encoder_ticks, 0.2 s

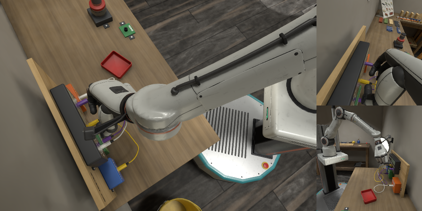R joints -29 32 92 -60 45 114, 734 279 163, 27 33 -90, 61 -78 -11, 15, tips 23 41 155, 24 92 156, 9 63 96, -14 59 83, -31 57 75. Torso joints 529. Base. Camera 574 400 745, -1 -34 -94, -97 -21 9
1712,2416,3100,1364,2558,3345,15,23,41,155,24,92,156,9,63,96,-14,59,83,-31,57,75,529,0,0,2048

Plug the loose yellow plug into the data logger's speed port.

1714,2399,3116,1367,2559,3339,13,24,42,155,25,91,157,8,62,104,-14,55,89,-29,54,80,529,0,0,2048
